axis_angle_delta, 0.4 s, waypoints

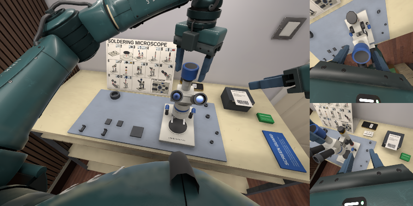R 413 -226 1156, 61 36 -71, 51 -86 0, 48. L 439 -35 1154, 0 0 -100, -58 -81 0, 71. Base. Head 10 46. Camera 109 14 1346, 68 12 -72, 17 -99 0

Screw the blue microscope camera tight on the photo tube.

left position: 0.1 0.0 0.0; rotation: 0.00 0.00 1.00 28.9
base: 0.0 0.0 0.0
head: -0.1 0.0
